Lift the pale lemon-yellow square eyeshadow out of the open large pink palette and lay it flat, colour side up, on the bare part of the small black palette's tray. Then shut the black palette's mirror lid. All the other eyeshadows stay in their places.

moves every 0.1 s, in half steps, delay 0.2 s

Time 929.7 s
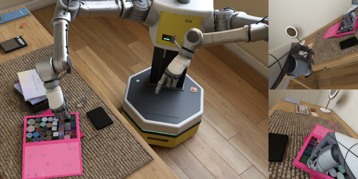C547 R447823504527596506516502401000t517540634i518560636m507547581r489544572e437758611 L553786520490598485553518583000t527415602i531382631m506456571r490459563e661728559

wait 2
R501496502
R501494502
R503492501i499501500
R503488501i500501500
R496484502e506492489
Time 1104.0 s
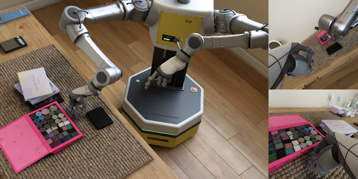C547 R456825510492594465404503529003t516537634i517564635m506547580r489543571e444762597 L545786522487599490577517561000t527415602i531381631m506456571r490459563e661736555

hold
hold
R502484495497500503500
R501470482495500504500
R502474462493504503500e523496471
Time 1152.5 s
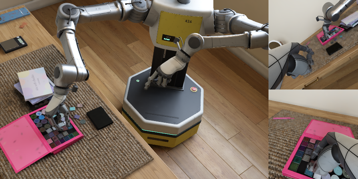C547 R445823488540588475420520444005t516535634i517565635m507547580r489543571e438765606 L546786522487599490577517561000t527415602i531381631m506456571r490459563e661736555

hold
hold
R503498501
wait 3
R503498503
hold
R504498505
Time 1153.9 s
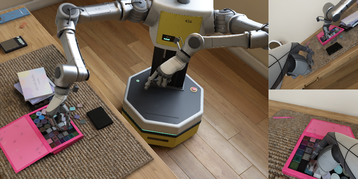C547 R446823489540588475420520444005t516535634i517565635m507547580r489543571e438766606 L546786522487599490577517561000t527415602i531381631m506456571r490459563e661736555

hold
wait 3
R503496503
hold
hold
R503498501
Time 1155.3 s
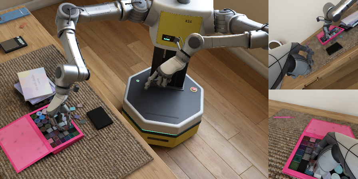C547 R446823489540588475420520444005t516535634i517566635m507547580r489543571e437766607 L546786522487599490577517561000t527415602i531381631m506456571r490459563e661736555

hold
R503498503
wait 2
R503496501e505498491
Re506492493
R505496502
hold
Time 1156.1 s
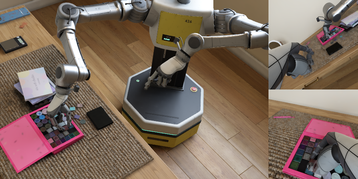C547 R447823489540588475420520444005t516535634i517566635m507547580r489543571e438764606 L545786522487599490577517561000t527415602i531381631m506456571r490459563e661736555

R505496502
hold
hold
hold
R503498503
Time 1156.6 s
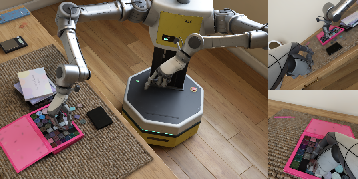C547 R447823489540588475420520444005t516535634i517566635m507547580r489543571e438764606 L545786522487599490577517561000t527415602i531381631m506456571r490459563e661736555

hold
hold
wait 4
R503496503
hold
hold
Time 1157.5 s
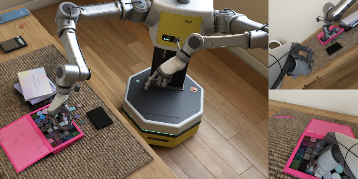C547 R448823489540588475420520444005t516535634i517566635m507547580r489543571e438764607 L546786522487599490577517561000t527415602i531381631m506456571r490459563e661736555

R503498501
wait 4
R500496500
R500492500
R503490501
R501490502
R501490502
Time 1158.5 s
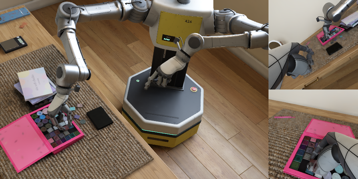C547 R447823489540588475420520444005t516535634i517566635m507547580r489543571e438764606 L545786522487599490577517561000t527415602i531381631m506456571r490459563e661736555

hold
hold
hold
R503496503501508502500
R506496504500516504500
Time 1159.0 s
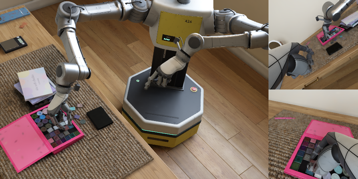C547 R447821489540588475420520444005t516535634i517566635m507547580r489543571e438764607 L545786522487599490577517561000t527415602i531381631m506456571r490459563e661736555

R506496504500524506500
R506498504500532506500
R509498505501534508500
R509496505499534509500
R508494503499534509500
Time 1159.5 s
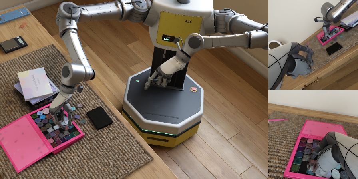C547 R448822490530590468409517462005t516535634i517566635m507547580r489543571e439763604 L546786522487599490577517561000t527415602i531381631m506456571r490459563e661736555

R508496503501534508500
R506498504501534508500
R506498504501534508500
R508498503501534508500e529500460
R508498503501534508500
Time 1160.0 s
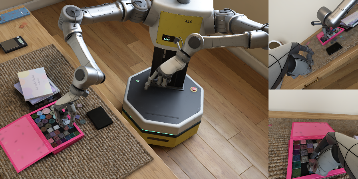C547 R448821490512591461401510492005t516535634i517566635m507547580r489543571e444764597 L546786522487599490577517561000t527415602i531381631m506456571r490459563e661736555

R510498503502534510500
R508498503502534510500
R508498503501534508500
R508496503501534508500
R510498503501534508500e543506456
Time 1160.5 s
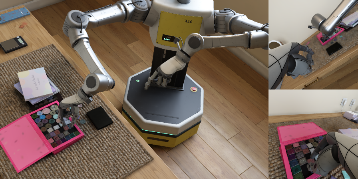C547 R449821491493592461403502523005t516535634i517566635m507547580r489543571e451764588 L546786522487599490577517561000t527415602i531381631m506456571r490459563e661736555

R509498501501534508500e545506458
R507498501501534508500e547510457
R507498501501532508500
R507498501501528508500
R505500502500522506500
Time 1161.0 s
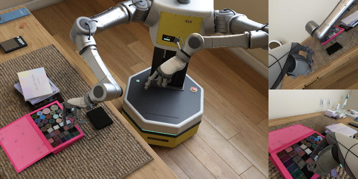C547 R450821491475591466415496552005t516535634i517566635m507547580r489543571e461766578 L546786522487599490577517561000t527415602i531381631m506456571r490459563e661736555

R503504503500514504500
R503506501501508502500
hold
hold
hold
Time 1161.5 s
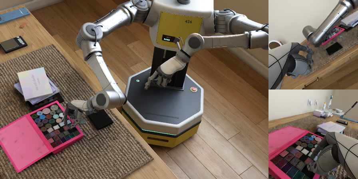C547 R450822491467590471424492564005t516535634i517566635m507547580r489543571e466768574 L546786522487599489577517561000t527415602i531381631m506456571r490459563e661736555

R500498504
hold
hold
R502498504
hold
hold
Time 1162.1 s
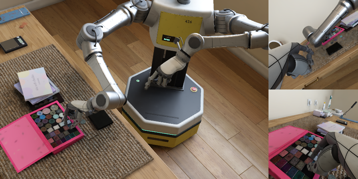C547 R450823491467590471424492564005t516535634i517566635m507547580r489543571e466768574 L546786522487599490577517561000t527415602i531381631m506456571r490459563e661736555

hold
R501500502
hold
R503500501
hold
R503500501
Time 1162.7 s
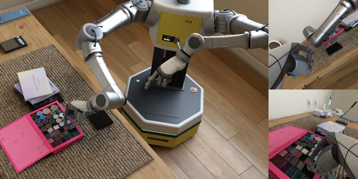C547 R450823491467590471424492564005t516535634i517566635m507547580r489543571e466768574 L546786522487599490577517561000t527415602i531381631m506456571r490459563e661736555

hold
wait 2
R499498503
hold
R497498503
R498496505
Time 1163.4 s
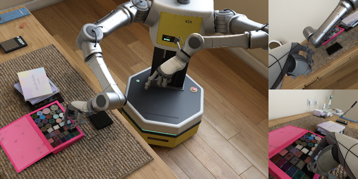C547 R450823491467590471424492564005t516535634i517566635m507547580r489543571e466769574 L546786522487599490577517561000t527415602i531381631m506456571r490459563e661736555

hold
hold
hold
hold
R502498504
hold
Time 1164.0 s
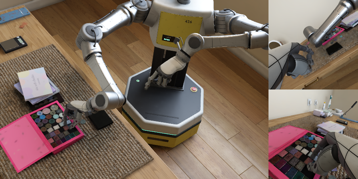C547 R449823492467590471424492564005t516535634i517566635m507547580r489543571e465769575 L546786522487599490577517561000t527415602i531381631m506456571r490459563e661736555

hold
hold
R502496504
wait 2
R503498503
hold
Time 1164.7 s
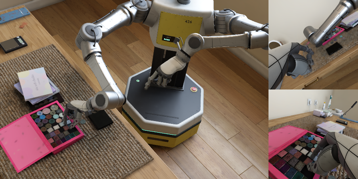C547 R449823492467590471424492564005t516535634i517566635m507547580r489543571e465768575 L546786522487599490577517561000t527415602i531381631m506456571r490459563e661736555

R502498504
hold
R502498504
hold
R502496504
R502496504
hold
R502498504
hold
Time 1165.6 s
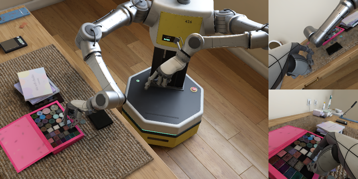C547 R449823493467590471424492564005t516535634i517566635m507547580r489543571e465768575 L546786522487599490577517561000t527415602i531381631m506456571r490459563e661736555

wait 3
R503496503
hold
R503494501
R503492501
R503490501
R501490502
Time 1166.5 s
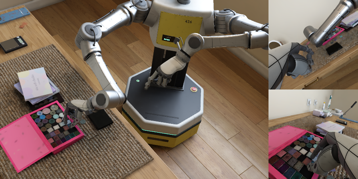C547 R450823493467590471424492564005t516535634i517566635m507547580r489543571e465768575 L546786522487599490577517561000t527415602i531381631m506456571r490459563e661736555

R501492502
hold
hold
hold
R498496501499490498500
R497496499498480496500
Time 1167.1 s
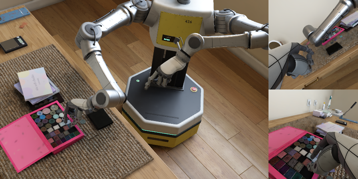C547 R450822493467590471424492564005t516535634i517566635m507547580r489543571e465768575 L546786522487599490577517561000t527415602i531381631m506456571r490459563e661736555

R493494499497472497500
R492494497497466497500e467484531
R492492497498462494500
R492492497498462494500
R492494497498462494500
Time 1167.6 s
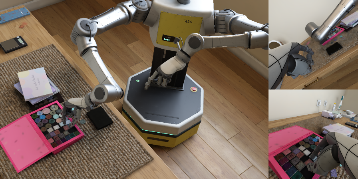C547 R449821491477590463411495545005t516535634i517566635m507547580r489543571e456764583 L546786522486599490577517561000t527415602i531381631m506456571r490459563e661736555

R491494495496462495500
R490494496496462495500
R490494497497462493500
R492492497499462492500
R491492495501462491500
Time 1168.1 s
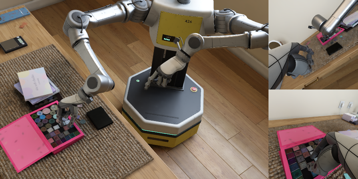C547 R446820489495590457401500512005t516535634i517566635m507547580r489543571e446763594 L545786522486599490577517561000t527415602i531381631m506456571r490459563e661736555

R490494496501464491500
R490496496502464488500e483498527
R491496495502462488500e486498523
R490494496503462490500e490498517
R490496496503464490500
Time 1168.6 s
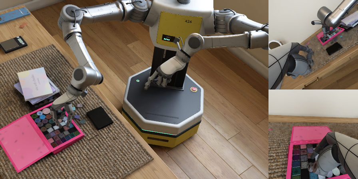C547 R445820488518590461403509478005t516535634i517566635m507547580r489543571e441763602 L545786522487599490577517561000t527415602i531381631m506456571r490459563e661736555

R491496495501466491500
R494496496501470491500
R495496498501476493500
R495496498500482496500
R497496499500488496500
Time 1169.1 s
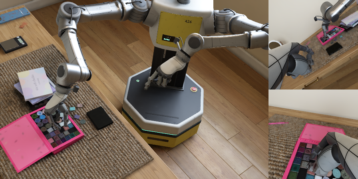C547 R443819487536589471416518449005t516535634i517566635m507547580r489543571e439763605 L545786522487599490577517561000t527415602i531381631m506456571r490459563e661736555

R500496500499494498500
R503496501
R503496501500500500500
hold
hold
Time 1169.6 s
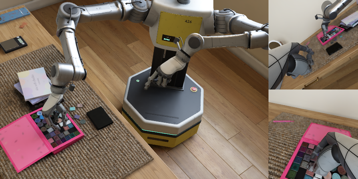C547 R443819486540588474420519443005t516535634i517566635m507547580r489543571e439763605 L545786522487599490577517561000t527415602i531381631m506456571r490459563e661736555

R498498494494498507500
R493498483489498515500
R487500473485498521500
R486502465482496525500
R487506469483496522500
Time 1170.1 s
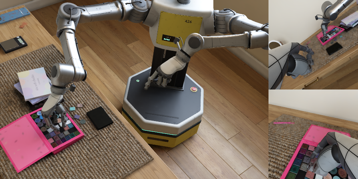C547 R441819483534589470420511441005t516535634i517566635m507547580r489543571e439765604 L545786522487599489577517561000t527415602i531381631m506456571r490459563e661736555

R490508476486498519500
R495510487
R499510492495500504500e506508489
R499504498
hold
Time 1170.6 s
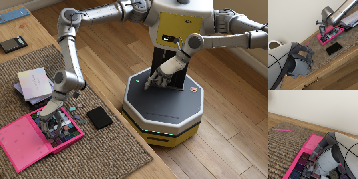C547 R437822476521590462421493439005t516535634i517566635m507547580r489543571e440769601 L545786522487599490577517561000t527415602i531381631m506456571r490459563e661736555

hold
hold
R503498501
R503500501
hold
hold
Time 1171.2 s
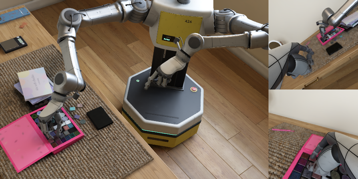C547 R437823476521590461421492439005t516535634i517566635m507547580r489543571e440769601 L546786522487599490577517561000t527415602i531381631m506456571r490459563e661736555

R501498502
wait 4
R503498503
hold
hold
hold
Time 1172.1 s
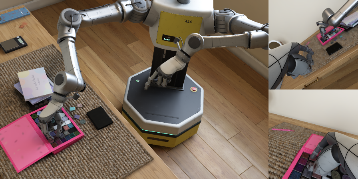C547 R437823476521590461421492439005t516535634i517566635m507547580r489543571e440769601 L545786522487599490577517561000t527415602i531381631m506456571r490459563e661736555

hold
hold
R500496500
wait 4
R501498502
hold
hold
hold
R500496500
hold
hold
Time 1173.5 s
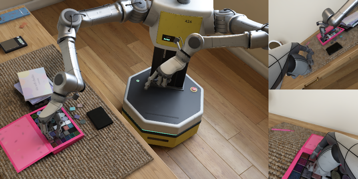C547 R437823476521590461421492439005t516535634i517566635m507547580r489543571e440769601 L546786522487599490577517561000t527415602i531381631m506456571r490459563e661736555

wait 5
R500498500
hold
hold
hold
R503496503
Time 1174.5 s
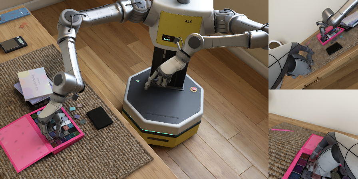C547 R436823475521590461421492439005t516535634i517566635m507547580r489543571e440769600 L545786522487599490577517561000t527415602i531381631m506456571r490459563e661736555

R503494503
R503490503
R506488504
R515492511
R525494518
R527498519
